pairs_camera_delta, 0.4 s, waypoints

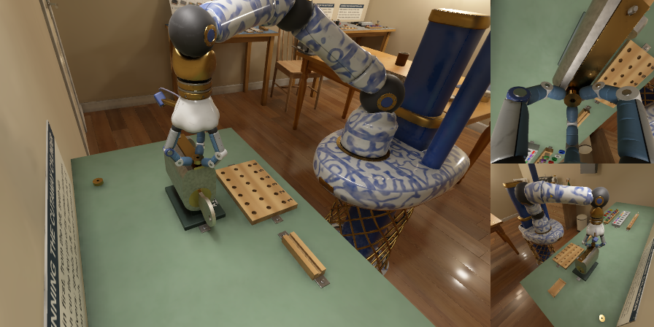R -100 -4 583, -7 81 58, 87 -23 43, 24, tips 0 -19 133, 18 10 133, -17 10 133. Base. Camera 514, 7 -81 -58

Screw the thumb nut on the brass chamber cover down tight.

position x=+0 y=+0 z=+0 rotation rx=+0.3 ry=-3.6 rz=-2.8 grip=-18 thumb thumb_x=+0 thumb_y=+5 thumb_z=-4 index index_x=-8 index_y=-4 index_z=-5 middle middle_x=+8 middle_y=-4 middle_z=-5 | base forward=+0 left=+0 turn_left=+0.0
